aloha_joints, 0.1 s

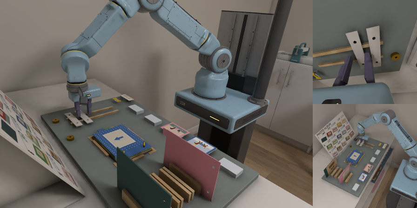R joints 18 52 9 84 -24 53 70, 643 -131 45, 0 0 -100, 100 1 0, 30. Torso joints 504. Base. Camera 902 558 410, -61 -67 -41, -76 65 6
[0.312, 0.902, 0.155, 1.459, -0.418, 0.925, 1.224, 0.42, 0.504, 0.000, 0.000, 0.000]

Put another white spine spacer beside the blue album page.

[0.313, 0.911, 0.152, 1.466, -0.413, 0.905, 1.231, 0.42, 0.504, 0.000, 0.000, 0.000]
